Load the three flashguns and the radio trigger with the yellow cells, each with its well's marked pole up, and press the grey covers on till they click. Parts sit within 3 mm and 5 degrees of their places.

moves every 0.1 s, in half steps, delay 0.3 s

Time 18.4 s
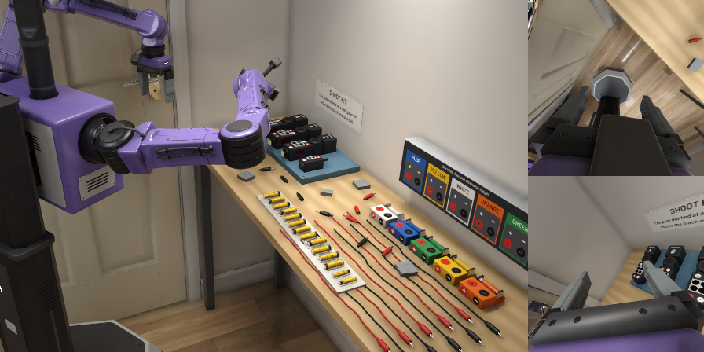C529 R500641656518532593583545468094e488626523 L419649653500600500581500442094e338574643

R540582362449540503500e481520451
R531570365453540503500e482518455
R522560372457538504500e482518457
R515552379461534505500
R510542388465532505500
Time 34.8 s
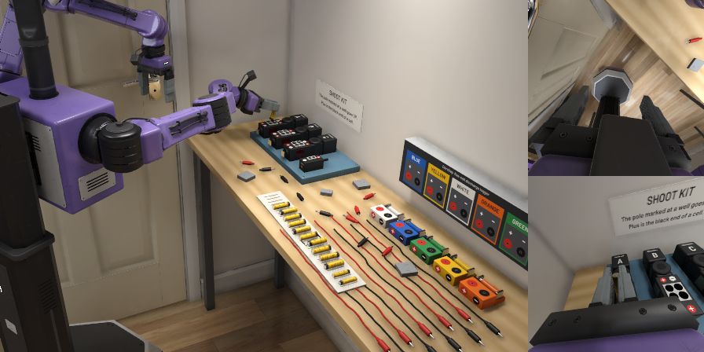C529 R512673699584536540543500410013e466637595 L419649653500600500581500442094e338574643

R500500500
R502504500
R502506500
R504508503500500498500
R506506503503500494500
R502504500506500489500
R496502497511500481500
R491502495511500477500
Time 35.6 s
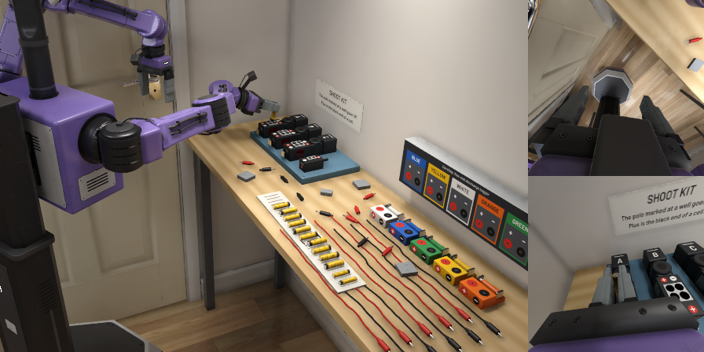C529 R513674699584536540543500410013e465638595 L419649653500600500581500442094e338574643

R491502495512500473500
R489502494512500473500
R488502496512500473500
R490504497511500477500
R490506497509500481500
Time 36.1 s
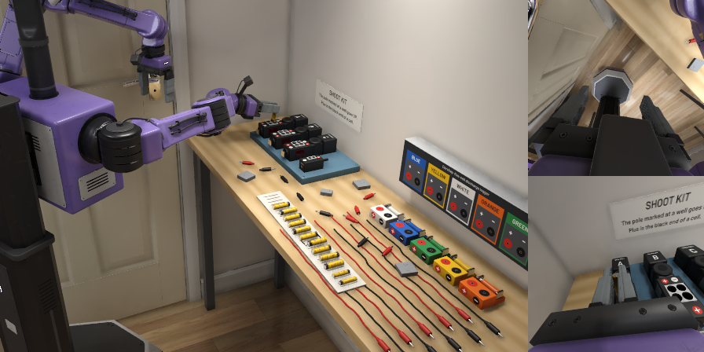C529 R512675699588524542543500410013e465639595 L419649653500600500581500442094e338574643

R492506497508500483500
R494508497506500487500
R496512497505500491500
R496514497503500494500
R496514497503500496500
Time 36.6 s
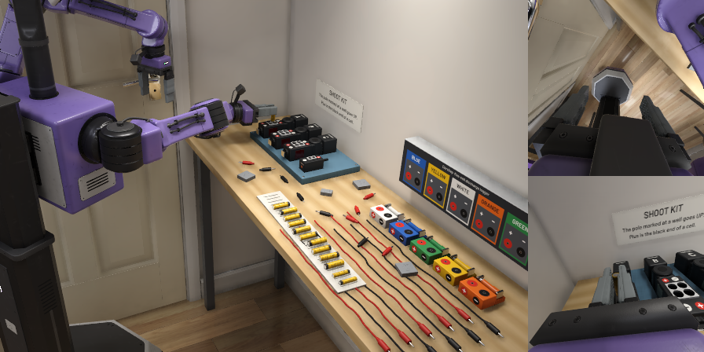C529 R511676698590507543543500410013e463642597 L419649653500600500581500442094e338574643

R498514498503500496500
R498514500
R498514500501500496500
R498514500
R498514500500500498510
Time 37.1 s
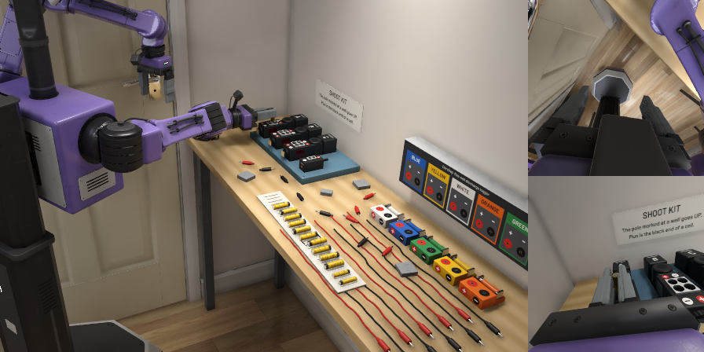C529 R510678698590501543543500410013e462644597 L419649653500600500581500442094e338574643

R500508500500500500509
R500504500
hold
hold
hold
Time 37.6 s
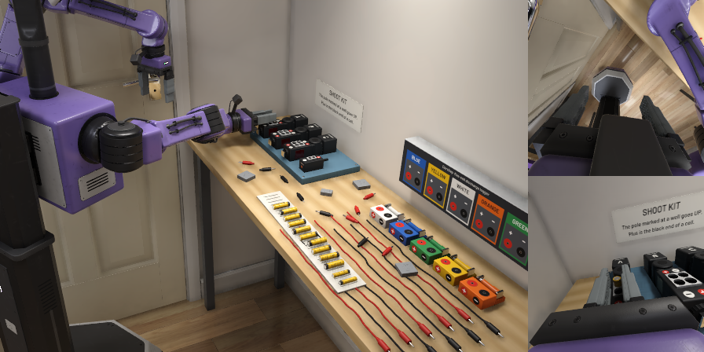C529 R510681698590500543543500410022e461646598 L419649653500600500581500442094e338574643

hold
hold
R501496494500500502500
R502492484497500506500
R506488458494500513500
